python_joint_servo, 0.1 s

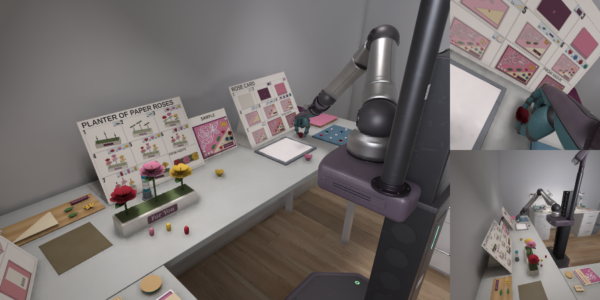R joints 63 58 28 90 18 7 -63, 535 -339 25, 2 0 -100, 99 -15 2, 17, tips 15 24 124, 15 68 125, 7 44 72, -10 40 64, -22 39 58. Torso joints 655. Base. Camera -281 906 645, 67 -60 -44, -68 -74 -2
arm.servo_j([1.099, 1.021, 0.491, 1.566, 0.321, 0.120, -1.097])
arm.gripper.move(0.017)
arm.move_thumb(0.015, 0.024, 0.124)
arm.move_index(0.015, 0.068, 0.125)
arm.move_middle(0.007, 0.044, 0.072)
arm.move_ring(-0.010, 0.040, 0.064)
arm.move_little(-0.022, 0.039, 0.058)
torso.move(0.655)
base.move(0.000, 0.000, 0.000)

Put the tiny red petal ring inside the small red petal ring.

arm.servo_j([1.093, 0.997, 0.485, 1.572, 0.326, 0.132, -1.087])
arm.gripper.move(0.014)
arm.move_thumb(0.015, 0.026, 0.125)
arm.move_index(0.015, 0.067, 0.126)
arm.move_middle(0.006, 0.044, 0.071)
arm.move_ring(-0.010, 0.040, 0.063)
arm.move_little(-0.021, 0.039, 0.058)
